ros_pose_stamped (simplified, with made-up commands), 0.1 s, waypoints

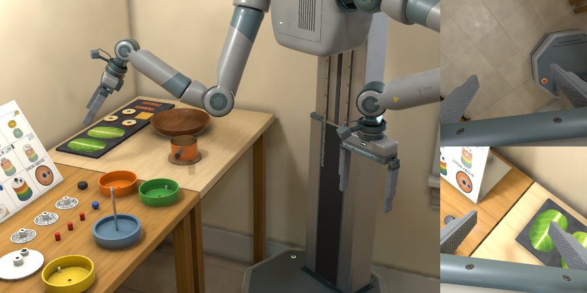R 592 -509 185, 50 -29 -81, -49 -87 0, 128. L 266 406 152, 0 0 -100, 0 -100 0, 128. Base. Camera 1279 1197 877, -53 -74 -42, -80 59 -3
right_pose: {position: {x: 0.5924, y: -0.5091, z: 0.1851}, orientation: {x: 0.921, y: -0.242, z: 0.295, w: 0.079}}
right_gripper: {position: 0.1280}
left_pose: {position: {x: 0.2658, y: 0.4057, z: 0.1524}, orientation: {x: 1.000, y: 0.000, z: 0.000, w: 0.001}}
left_gripper: {position: 0.1280}
base: {forward: 0.0000, left: 0.0000, turn_left: 0.000}

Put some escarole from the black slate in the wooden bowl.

right_pose: {position: {x: 0.5740, y: -0.5884, z: 0.1767}, orientation: {x: 0.900, y: -0.333, z: 0.254, w: 0.118}}
left_pose: {position: {x: 0.2666, y: 0.4055, z: 0.1523}, orientation: {x: 1.000, y: 0.000, z: -0.001, w: 0.001}}
base: {forward: -0.0001, left: 0.0003, turn_left: 0.001}
